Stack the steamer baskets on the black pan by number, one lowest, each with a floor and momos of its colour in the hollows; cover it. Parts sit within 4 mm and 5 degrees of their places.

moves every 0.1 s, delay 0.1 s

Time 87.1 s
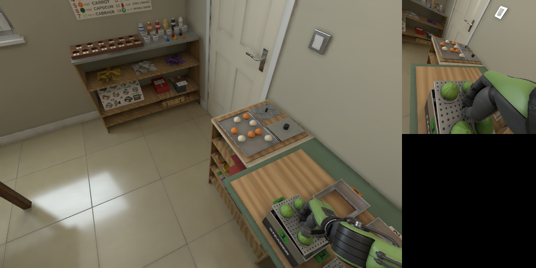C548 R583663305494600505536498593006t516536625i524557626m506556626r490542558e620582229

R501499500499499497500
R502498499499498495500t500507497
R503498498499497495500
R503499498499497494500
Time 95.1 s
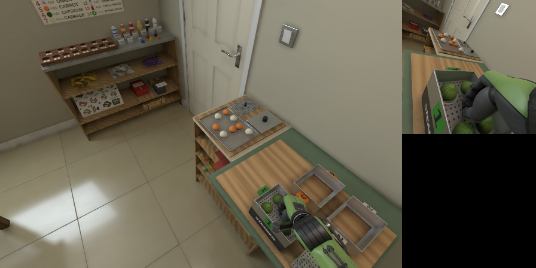C548 R574681316501600508527492596006t515535624i525556626m506556626r490542558e590619219

R499504500
R499504500
hold
hold
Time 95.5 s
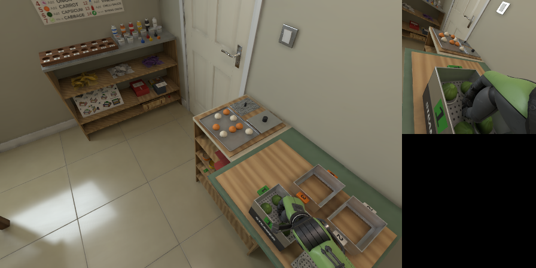C548 R574682316501600508527492596006t515535624i525556626m506556625r490542558e589620219

hold
hold
hold
R500500499
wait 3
R500501500t501503499i499497499m500499500
Rt499500500i500499500m500499500
Rt500499500i500502500m500502500
Rt500497500i500503500m500503500
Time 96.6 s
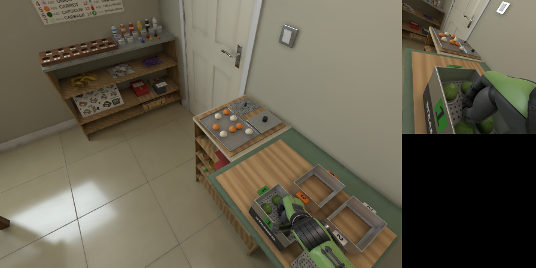C548 R574682316501600508527492596007t515534625i525557626m506556626r490542558e589620219

Rt500496500i500504500m500504500
Rt500495500i500507500m500506500r500499502
Rt500498500i499505500r500499505
Rr500499506
